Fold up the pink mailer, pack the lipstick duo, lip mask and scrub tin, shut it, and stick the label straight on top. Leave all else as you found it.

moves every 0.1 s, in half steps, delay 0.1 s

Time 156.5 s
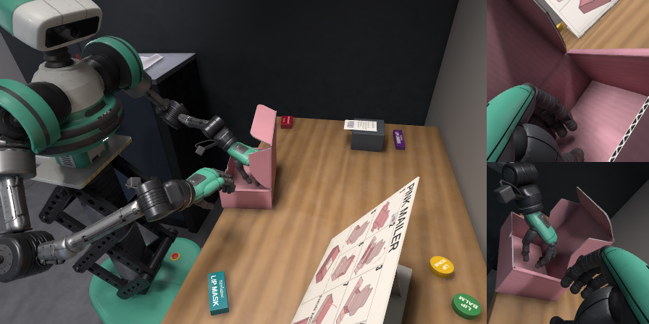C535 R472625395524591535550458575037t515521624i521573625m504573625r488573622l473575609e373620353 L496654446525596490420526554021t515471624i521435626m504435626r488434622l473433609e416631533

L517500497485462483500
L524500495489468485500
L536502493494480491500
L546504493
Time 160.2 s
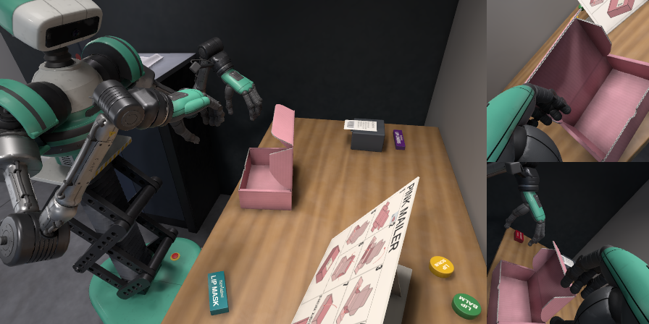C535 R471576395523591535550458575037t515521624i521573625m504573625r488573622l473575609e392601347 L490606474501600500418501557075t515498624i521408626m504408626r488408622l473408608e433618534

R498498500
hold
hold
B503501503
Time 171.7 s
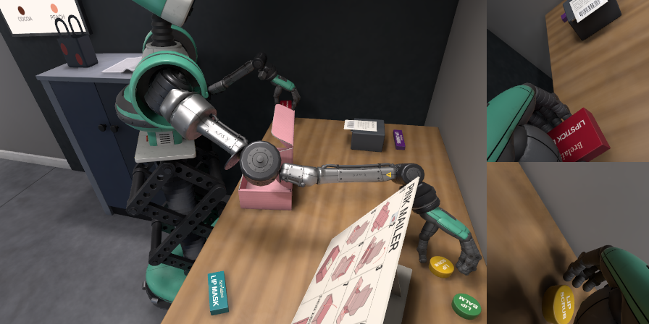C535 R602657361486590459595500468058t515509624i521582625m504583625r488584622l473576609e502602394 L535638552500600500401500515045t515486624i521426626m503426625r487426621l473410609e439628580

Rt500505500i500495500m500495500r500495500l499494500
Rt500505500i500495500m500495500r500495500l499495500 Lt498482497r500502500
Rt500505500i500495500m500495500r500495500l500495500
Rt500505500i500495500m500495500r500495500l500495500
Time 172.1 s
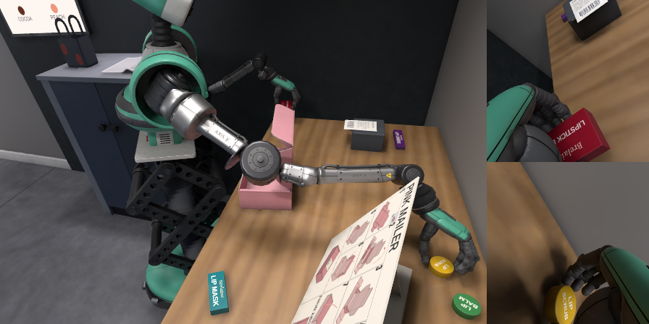C535 R602657361486590459595500468048t515514624i521577625m504577625r488578622l472570609e502602395 L535638552500600500401500515045t515486624i521426626m503425625r487426622l473410609e439628580

Rt500505500i500495500m500495500r500495500l500495500
Rt500501500i500499500m500499500r500493500l500504500
Rt501508499i500497499m500498499
Rt501515497i500494498m500497498 Lt501482497m501506498
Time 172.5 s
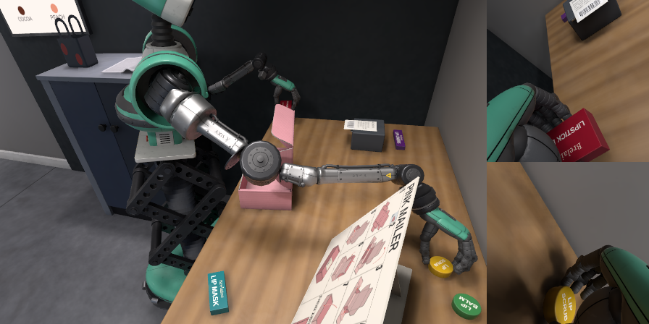C535 R602657361486590459595500468043t515516625i521573626m504574626r488571622l472566609e502602395 L535638552500600500401500515045t514486624i521426626m503425625r487425622l473410609e439628580

Rt501519496i500492498m500495498
R500498500t501517497i500491499
R500488500i499489498m500492498r500499500l500499500
R500474500t501516497
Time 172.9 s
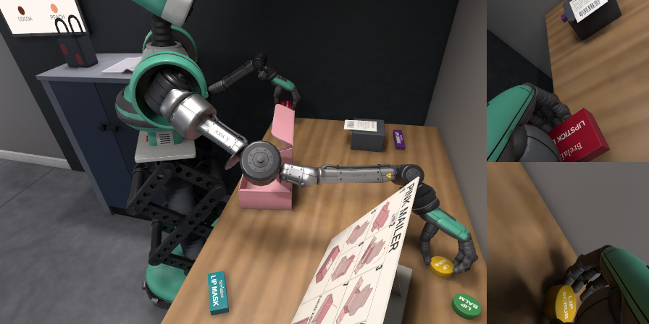C535 R602657361486590459595500468040t515519624i521574625m504575625r488568622l473571609e502602395 L535638552500600500401500515045t514486624i521426626m504426625r487425622l473410609e439628580

R500454498
R498438498
R500424500
R500424502
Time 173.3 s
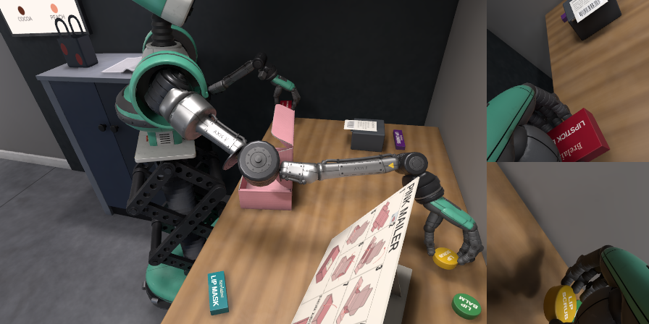C535 R602647360486590459595500468040t515519624i521573625m503574625r488567622l473570609e501601392 L535638552500600500401500515045t514486624i521426626m504426625r487425622l473410609e439628580

R500448500
R498478500
Lt502482497
R500500500
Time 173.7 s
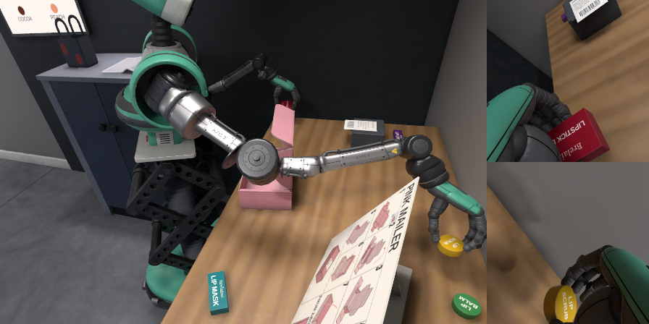C535 R602638360486590459595500468040t515519624i521573625m503574625r488567622l473570609e501598390 L535638552500600500401500515045t514486624i521426626m504426625r487425622l473410609e439628580

R498498508500498502500 L500492500
R487480542502486502500 L500458500
R471464580504474503500e463510464 L500428502e540488502
R463454600504468503500 L500440502
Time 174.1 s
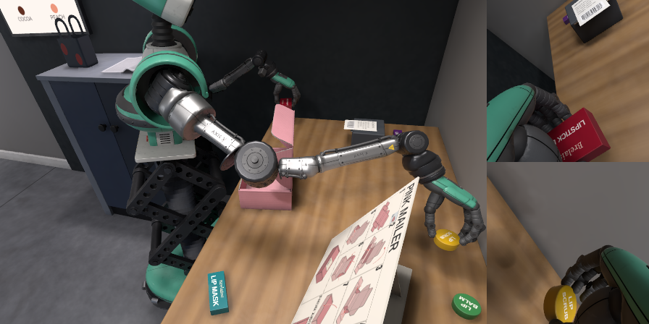C535 R601637364487590459596501471040t515519624i521573625m503574625r488567622l473570609e500599389 L535636552500600500401500515045t516486624i521426626m504426625r487426622l473410609e440628581

R459456606505466503500 L498474500
R461454606505464503500
R461454606505464505500
R464454605505466505500
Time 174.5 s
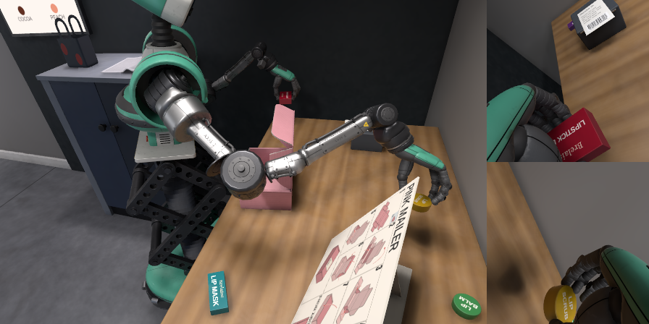C535 R594628384496591459600502495040t515519624i521573625m503574625r488567622l473570609e492601382 L535628552500600500401500515045t516486624i521426626m504426625r487426622l473410609e445627581

R464454605507466506500t500517497m501493499
R462454604507466504500
R462454604507464504500
R464454605505464503500
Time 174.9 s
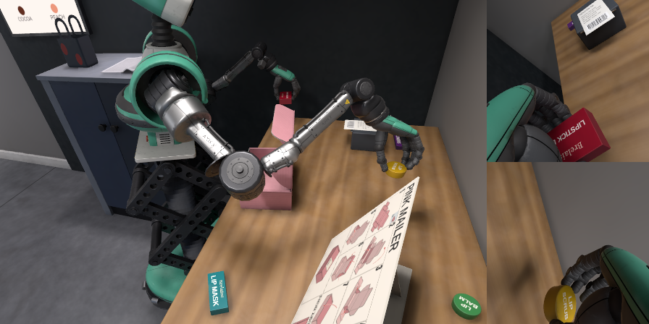C535 R586617409505592462597504522040t514519624i521573625m504574626r488567622l473570609e491601382 L535628552500600500401500515045t516486624i521426626m504426625r487426622l473410609e445627581

R464452605505464503500
R463452607505466505500
R465456599505468505500
R478472565504478503500
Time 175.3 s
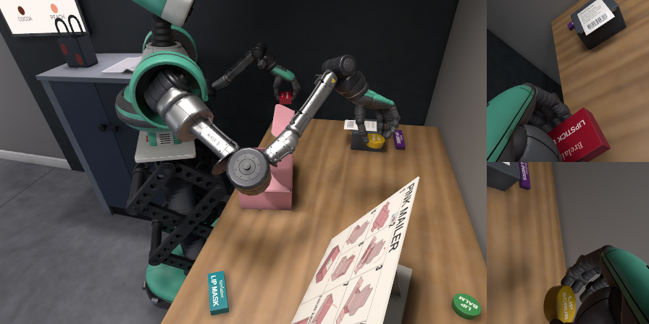C535 R579608430512594467589505546040t514519624i521573625m504574626r488567622l473570609e495601385 L535628552500600500401500515045t516486624i521426626m504426625r487426622l473410609e445627581

R491488525e505494503
hold
hold
hold
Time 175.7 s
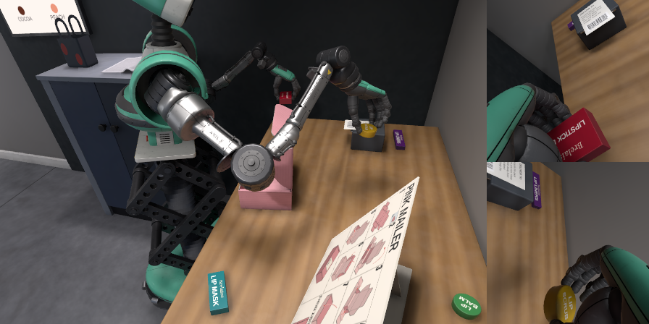C535 R577605436513594469585505552040t514519624i521573625m504574626r488567622l473570609e498600387 L535628552500600500401500515045t516486624i521426626m504426625r487426622l473410609e444626581

hold
B497499497
B488497488
B474494475
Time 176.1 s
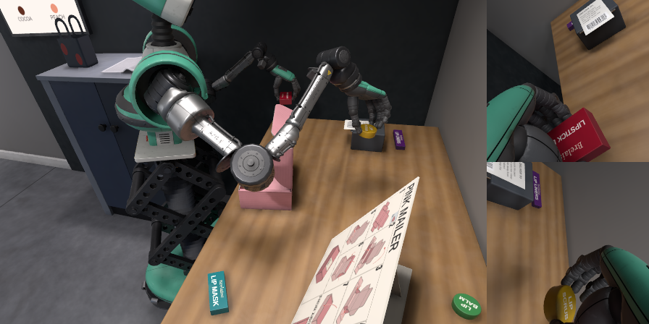C535 R576606435513594469586506551040t514519624i521573625m504574626r488567622l473570609e497600387 L535628552500600500401500516045t516486624i521426626m504426625r487426622l473410609e444626580

B460491462
B449488451
Lt499482497m500505499 B442487444
B438487440
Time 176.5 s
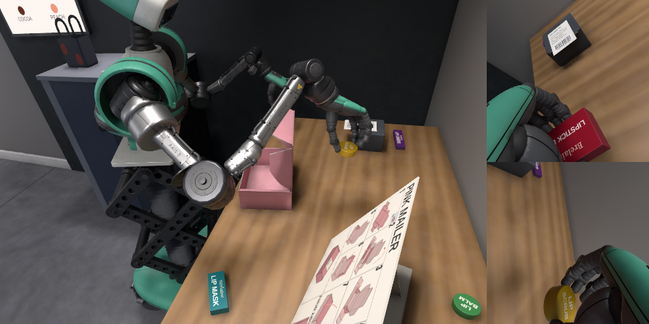C535 R553605410509594467591505541040t514519624i521573625m504574626r488567622l473570609e473600375 L525628531500600500404500527045t515486624i521426626m504426625r487426622l473410609e440626572

B438487440
B442487443
B449488451
B459491461
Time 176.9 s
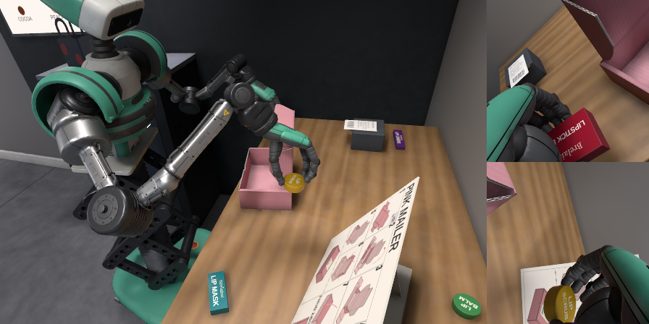C535 R515605381504594466597505525040t514519624i521573625m504574626r488567622l473570609e431600359 L508628505500600500409500542045t515486624i521426626m504425625r487426622l473410609e431626559

B472493474
B487497487
hold
hold
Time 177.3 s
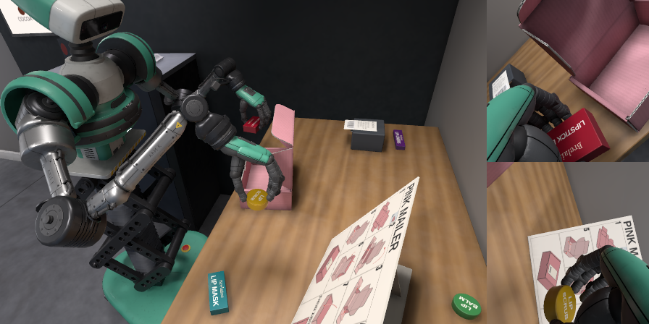C535 R499605372502594466598504519040t514519624i521573625m504574626r488567622l473570609e409600354 L500627496501600500412501548045t515486624i521426626m504425625r487426622l473410609e426626554

hold
hold
hold
hold
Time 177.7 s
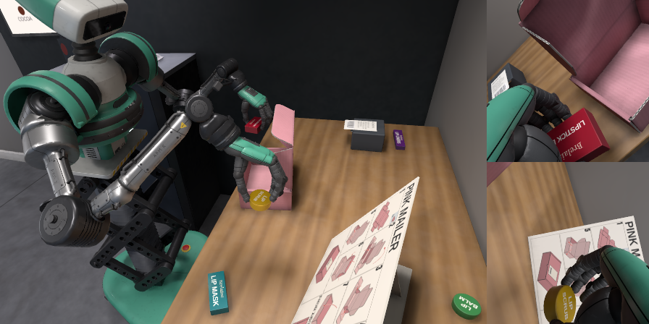C535 R500605372502594466598505519040t514519624i521573625m504574626r488567622l473570609e409600354 L501628496500600500412500548045t515486624i521426626m504425625r487426622l473410609e426626554

hold
R476514544502486500500 Lt501482497
R447526585504472501500
R432532608506466501500
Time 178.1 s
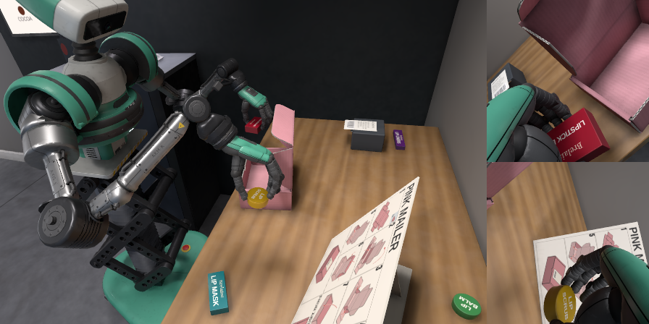C535 R497607378504594467597505525040t514519624i521573625m504574626r488567622l473570609e408601354 L501628496500600500412500548045t515486624i521426626m504425625r487426622l473410609e426626554

R434532609506466501500
R440534610505464503500
R453536609505464503500
R485538609506464501500
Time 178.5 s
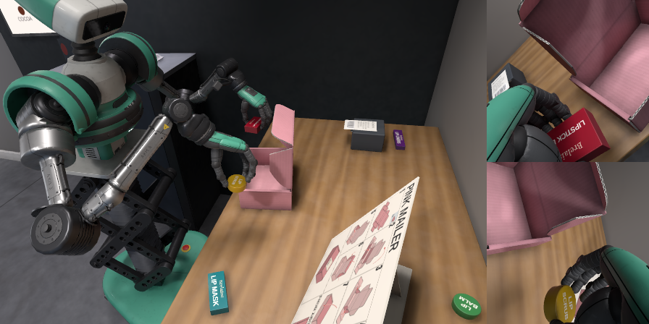C535 R485614400510595472587505548040t514519624i521573625m504574626r488567622l473570609e402606354 L501628496500600500412500548045t515486624i521426626m504425625r487426622l473410609e426626554

R517540612508464502500
R538542612506464501500
R548542610506466501500
R550542611506466501500
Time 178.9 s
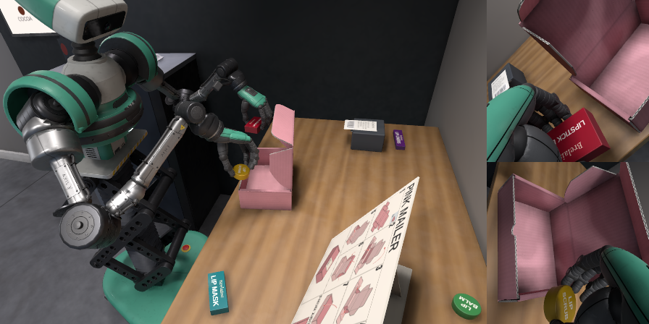C535 R487621420515596478575504566040t514519624i521573625m504574626r488567622l473570609e409612362 L501628496500600500412500548045t515486624i521426626m504425625r487426622l473410609e426626554

R550542611506464501500
R550544611506464499500
R548540604506468499500
R531524568504480499500
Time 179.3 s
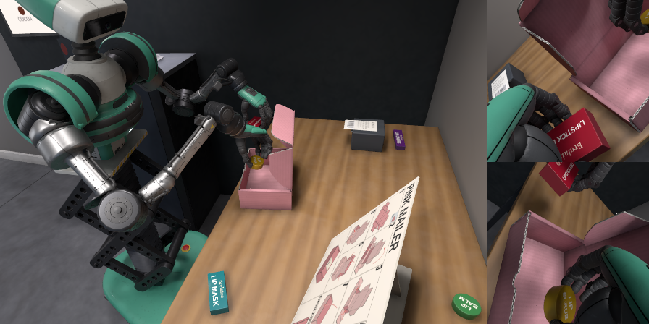C535 R499632446518597486553502584040t514519624i521573625m504574626r488567622l473570609e421615376 L501628496500600500412500548045t515486624i521426626m504425625r487426622l473410609e426626554

hold
R502500500502498498500
hold
hold
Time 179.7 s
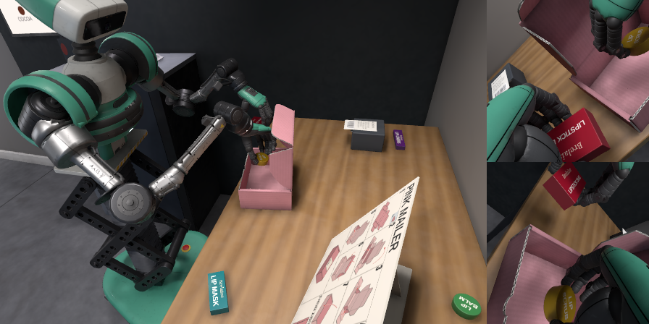C535 R502634452519598489548500588040t514519624i521573625m504574626r488567622l473570609e425616382 L501628496500600500412500548045t515486624i521426626m504425625r487426622l473410609e426626554

hold
hold
hold
R498498498
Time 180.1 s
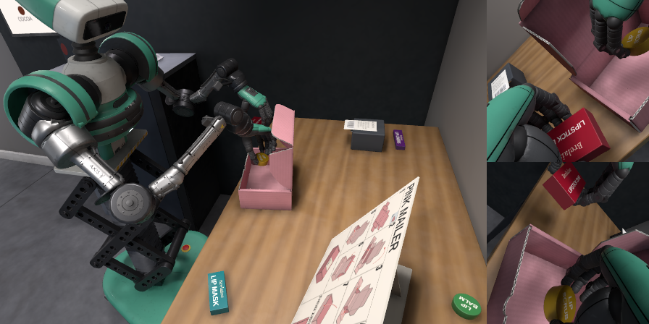C535 R502634452519598489548500588040t514519624i521573625m504574626r488567622l473570609e425616382 L501628496500600500412500548045t515486624i521426626m504425625r487426622l473410609e426626554

Rt502517497m500492497
hold
hold
R500526502
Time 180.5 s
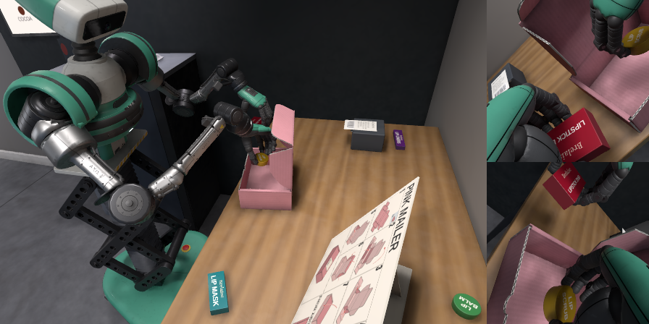C535 R502634451519598489548500588040t515518624i521573625m504573625r488567622l473570609e425616382 L501628496500600500412500548045t515486624i521426626m504425625r487426622l473410609e426626554

R498554502
R498566500
R500562500
R500558500
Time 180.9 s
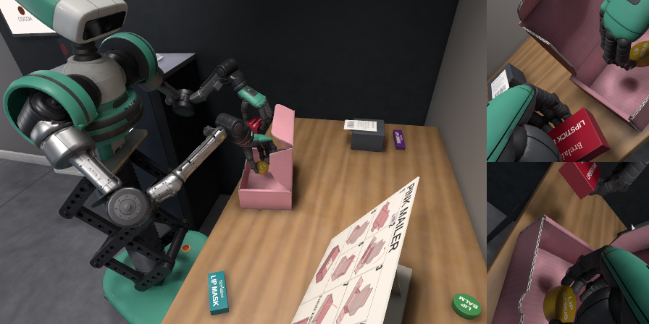C535 R502644452519598489548500588040t515518624i521573625m504573625r488567622l473570609e422618382 L501628496500600500412500548045t515486624i521426626m504425625r487426622l473410609e426626554

R498552500
R498540500
R498530500
R500516502
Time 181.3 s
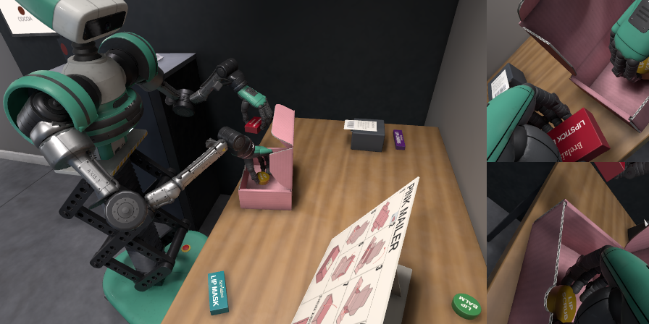C535 R502653452519598489548500588040t515518624i521573625m504573625r488567622l473570609e419621383 L501628496500600500412500548045t515486624i521426626m504425625r487426622l473410609e426626554

R500506500t500517497i500490499m501493498
hold
hold
Rt500513498i500493499m500495499
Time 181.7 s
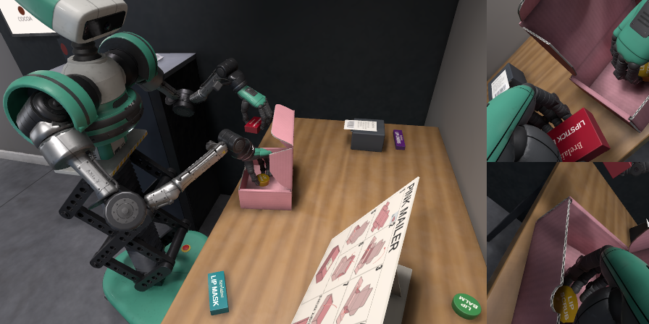C535 R502655452520597489548500588040t515518624i521573626m504573625r488567622l473570609e418622383 L501628496500600500412500548045t515486624i521426626m504425625r487426622l473410609e426626554

Rt500505500i500498500m500498500
Rt501500500i500501500m500501500r500501500l500501500
Rt501499500i500501500m500501500r500502500l500502500
Rt500498500i500502500m500502500r500503500l500503500
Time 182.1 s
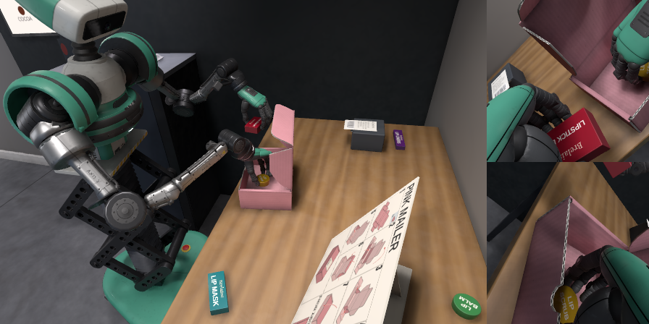C535 R502655452520597489548500588043t515517625i521574626m504574625r488568622l473570609e418622383 L501628496500600500412500548045t515486624i521426626m504425625r487426622l473410609e426626554

Rt500498500i500502500m500502500r500503500l500503500
Rt500495500i500507500m500505500r500507500l500507500
Rt500493500i500509500m500508500r500512500l500511500
Rt500495500m500507500r500512500
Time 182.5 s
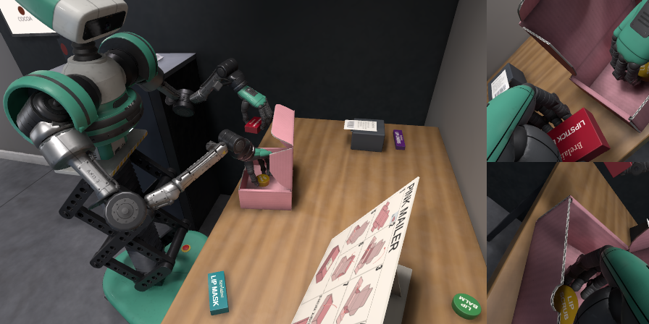C535 R502655452519598489548500588051t515513625i521579626m504579625r488574622l473577609e418622383 L501628496500600500412500548045t515486624i521426626m504425625r487426622l473410609e426626554

Rr500508500
Ri500501499l500502500
Rl500502500
hold
Rl500502500
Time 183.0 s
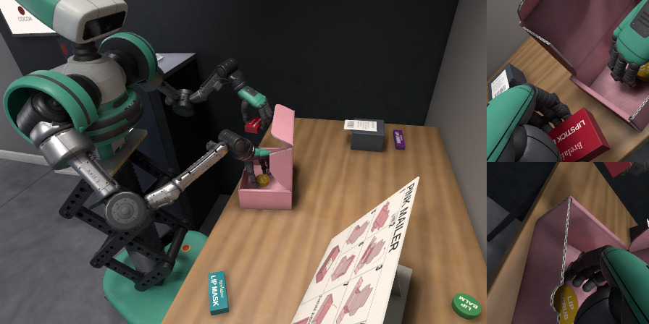C535 R502655452519597489548500588060t515509625i521584625m504584625r488584622l473585609e418622383 L501628496500600500412500548045t515486624i521426626m504425625r487426622l473410609e426626554

R498494500
R498472502
R496442499
R486412499
R473400490500504500500 L498498491
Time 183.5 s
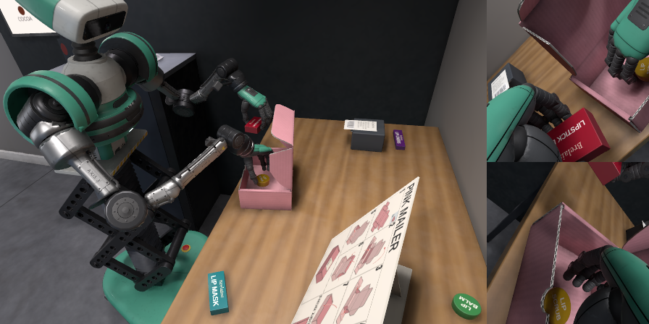C535 R501650452520597489548500588060t515509625i521584625m504584625r488584622l473587609e420620382 L501628496500600500412500548045t515486624i521426626m504425625r487426622l473410609e426626554

R454410466502512502500 L494498452500492500500
R440434436505520505500 L487500407500484500500
R435458409507526506500 L485498378500482500500
R441476394507530506500 L484498374500482500500
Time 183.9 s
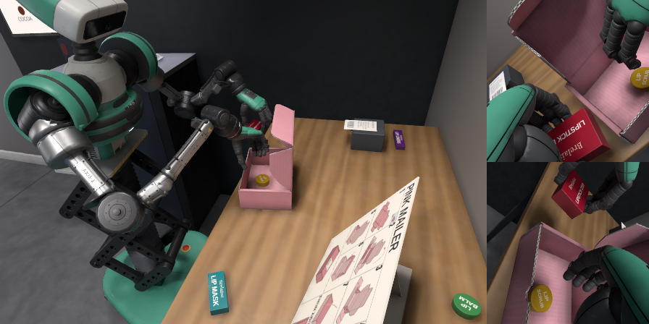C535 R493632445518598490554499584060t515509625i521584625m504584625r488584622l473587609e417617375 L500628487500600500410500543045t515486624i521426626m504425625r487426622l473410609e429628548

R455494384505532507500 L483498376500480500500
R469508377505532507500 L485502378500480498500
R478516371507532508500 L498506381500482498500e543478421
R480516369507532506500 L512516384500482500500e559458441
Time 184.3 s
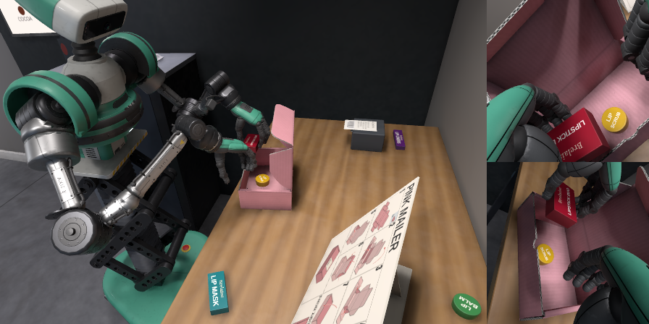C535 R484629426513599491569497572060t515509625i521584625m504584625r488584622l473587609e401615360 L497628465500600500405500532045t515486624i521426626m504425625r487426622l473410609e436628529

R480516369507532506500e414464453 L531524390500480500500e570440449
R480516371505530505500e418462462 L541530402500482500500e558440447
R480516371505530507500 L533520441498488500500e533462462
R480516371505532507500 L513508478
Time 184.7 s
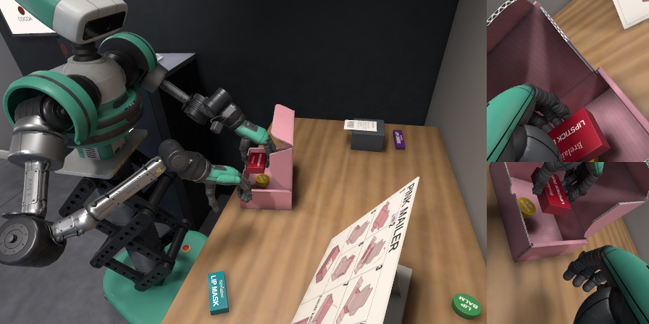C535 R479633396507600494585497552060t515509625i521584625m504584625r488584622l473587609e382608350 L502633439500600501401500517045t515486624i521426626m504425625r487426622l473410609e449618516

R480516373505532505500
R482514374505532505500e449486498
R482514374505532505500
R482514380505530505500
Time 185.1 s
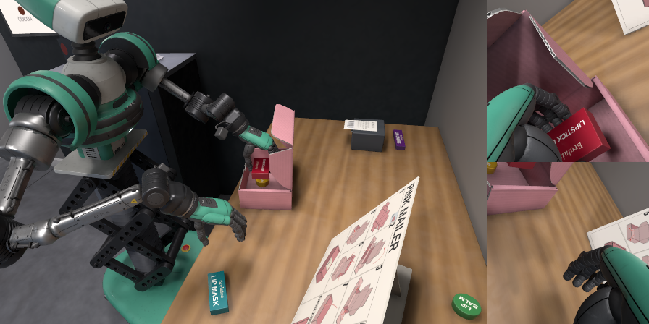C535 R475636372503600497594498535060t515509625i521584625m504584625r488584622l473587609e370601347 L503634436500600500401500515045t515486624i521426626m504425625r487426622l473410609e450616515

R488512422503518505500
R494504470
hold
Lm499506498r501503500
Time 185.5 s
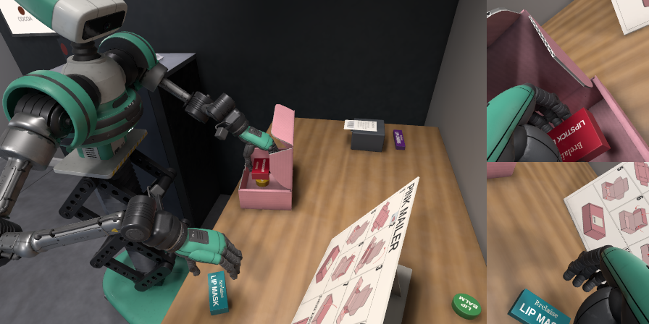C535 R472639352500600501598500519060t515509625i521584625m504584625r488584622l473587609e366602348 L503634436500600500401500515045t515486624i521426626m504425625r487426622l473410609e450616515

hold
R500500500 L500498500
hold
L500496500
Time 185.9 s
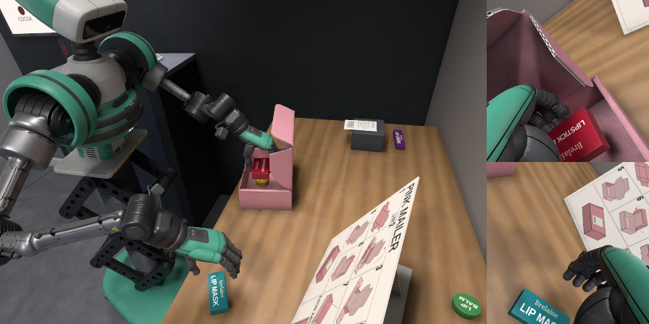C535 R472639353500600500598500519060t515509625i521584625m504584625r488584622l473587609e366602348 L503634436500600500401500515045t515486624i521426626m503426625r488426622l473410609e450616515

hold
hold
hold
R500512498t500496500i500504500m500504500r500504500l500503500 L512526490
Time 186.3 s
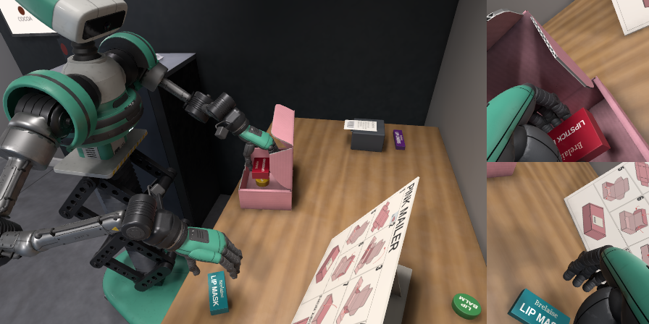C535 R472639353500600500598500519060t515509625i521584625m504584625r488584622l473587609e366602348 L503633436500600500401500515045t515486624i521426626m503426625r488426622l473410609e450616515

R501524496 L524552483
R501532496t500497500 L526568481
R501532496 L522566482
R501532496l500501500 L516564491
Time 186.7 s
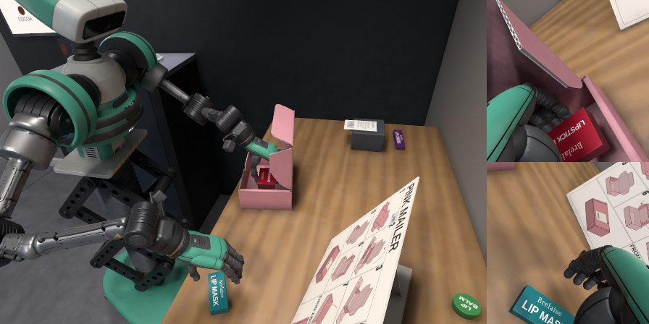C535 R472643352500600500598500519068t515505625i521588625m504588625r488588622l472590609e366603348 L508644433499600500401499515045t515486624i521426626m503426625r488426622l473410609e449617513

R501528496 L509558496
R500516498 L504548499
L502536500
L500520500
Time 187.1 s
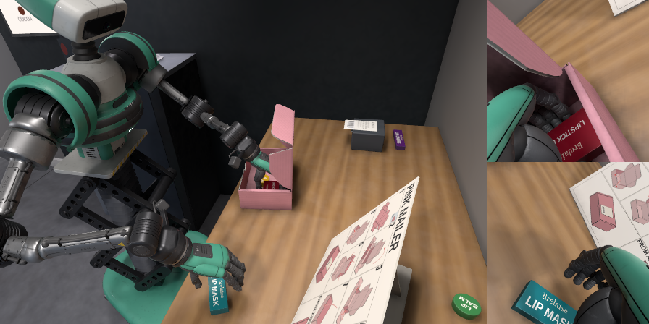C535 R473648351500600500598500519068t515505625i521588625m504588625r488588622l472591609e366604349 L510655432500600500401500515045t515486624i521426626m503426625r488426622l473410609e447619511

hold
R500500500
hold
hold
hold
L500500500
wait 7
R497512505500498500500t500502500i500495500m500497500r500497500l500497501 Lt500487499i500507499m501503499
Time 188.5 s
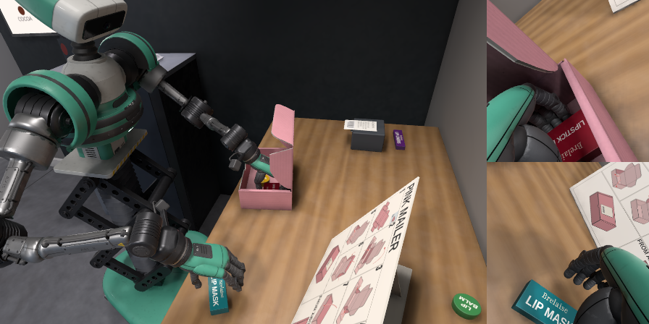C535 R472648351500600500598500519068t515505625i521588625m504588625r488588622l472591609e366604349 L510656432500600500401500515045t515486624i521426626m503426625r488426622l473410609e446620511

R494524511500496500500t500504500i500494500m500495500r500495500l500495501 Lt500496500i500502500m500501500r500501500
R496532511i500494500m500495500l500496500 L500500500t500501500i500499500m500499500r500499500
R499532504t500504500i500494500m500495500r500495500l500497500 L500496500t500501500i500499500m500498500r500498500l500498499
R500530500t500504500i500495500m500495500r500495500l500497500 L498478502t500501500i500498500m500498500r500498500
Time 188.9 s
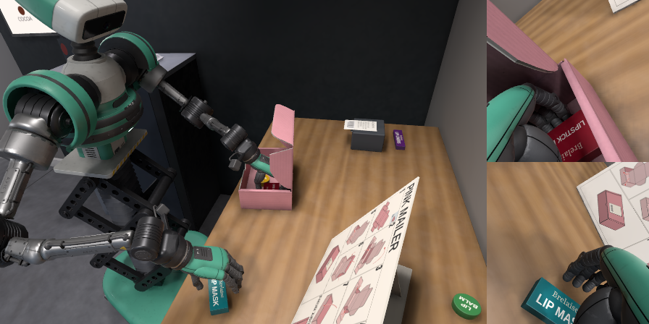C535 R472652353500600500598500521060t515508625i521582625m504584625r488584622l473586610e365606350 L510656432500600500401500515047t515487624i521425626m503425625r488426622l473410609e446620511

R500524500t500504500i500495500m500495500r500495500l500496500 L493454503t500502500i500498500m500497500r500497500l500497499
Rt500504500i500495500m500495500r500495500l500496500 L478430508t500505500i500492500m500493500r500492500l499493497
Rt500504500i500496500m500495500r500495500l500497500 L460418516t500504500r500492500l499494498
Rt500504500i500496500m500495500r500495500l500496500 L453416531500502500500t500501500m501495500l499498499
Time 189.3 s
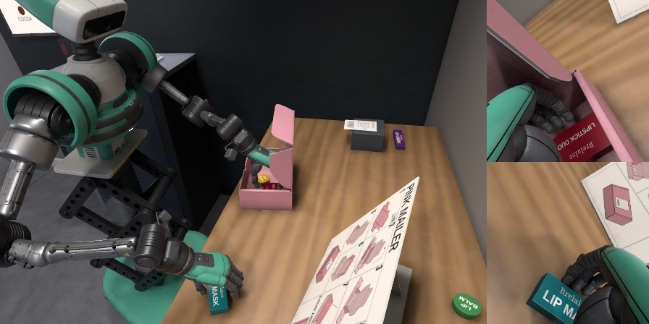C535 R472657353500600500598500521047t515513625i521575625m504577625r488577622l473581610e365607351 L507646433500600499401500515057t515491624i521419626m503419625r488419622l473407608e447619512

R498500500t500505500i500496500m500495500r500494500 L455426548500504498500t500499500e511492545
Rt500505500i500496500m500495500r500494500l500497500 L466450575500508498500t500498500l500502501e506496577
Rt500505500i500496500m500495500r500494500l500497500 L481472600501512496500l500503501e493502603
Rt500500499i500501500m500495500r500494500l500496500 L488486614499514496500l500504502e476506615
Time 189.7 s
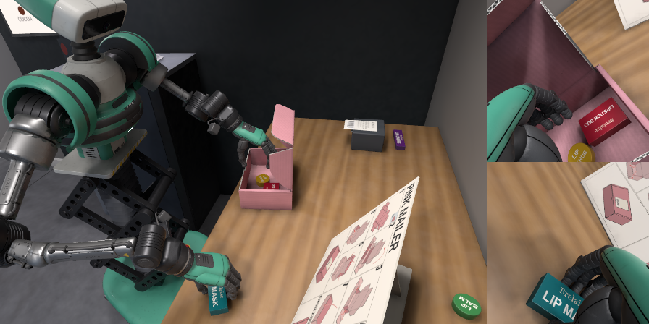C535 R472657353500600500598500520038t515518625i521571625m504571625r488571622l473577609e365607351 L499633442502600499402502518060t515491624i521416626m504416625r488416622l472406607e448618522

Rt500505499i500499500m500499500r500496500l500493500 L491488619499514496500l500504501e466500622
Rt500513498i499496499m500499499r500498499l500493500 L491490619499514496500l500503501
Rt501520496i499492498m500498498r500498499 L491492619499514494500l500503500
Rt500519496m500496498r500497499 L491492619497514493500
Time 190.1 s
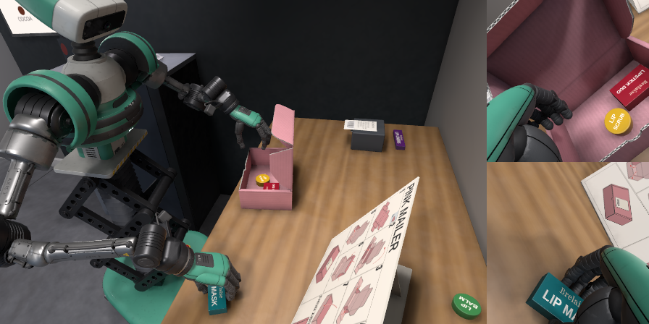C535 R472657353500600500598500521036t516519624i521570625m504569625r487568622l473569610e365607351 L497631468507600497404507529059t515490624i521416626m504416625r488416622l472412609e442619546

R500496500i500490498m500495498l500498500 L491490619497514493500
R500486500 L493490619497514493500
R500474500 L493490611499512496500
R500456500m501495499 L493492570500508498500
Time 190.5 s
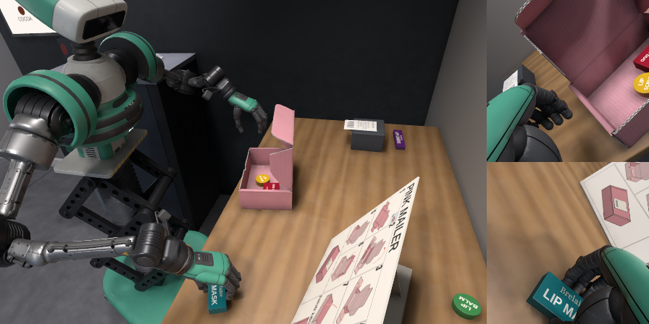C535 R472656353500600500598500520035t516520624i521570625m503569625r487568622l473567610e365607351 L496629492512599495408513538059t515490624i521416626m504416625r488416622l472413609e427610572

R500440500 L497496526
R502426498 L500500502500500500500
R502426500
R500448500
